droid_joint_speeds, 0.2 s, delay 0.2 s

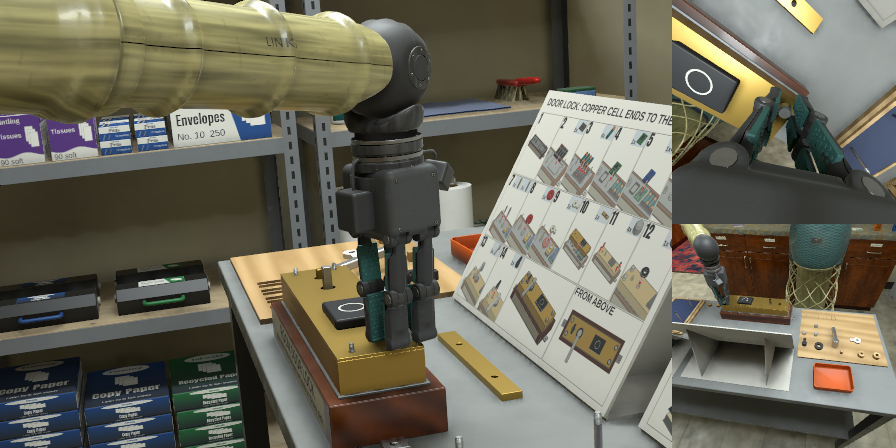R joints 108 67 68 113 -86 -82 22, 662 -377 103, 0 0 -100, 39 -92 0, 19. Torso joints 643. Camera 509 -1206 381, 12 97 -21, 99 -14 -8

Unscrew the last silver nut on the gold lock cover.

[-0.01, 0.01, 0.00, 0.01, -0.01, 0.01, 1.91, 0.83, 0.004]
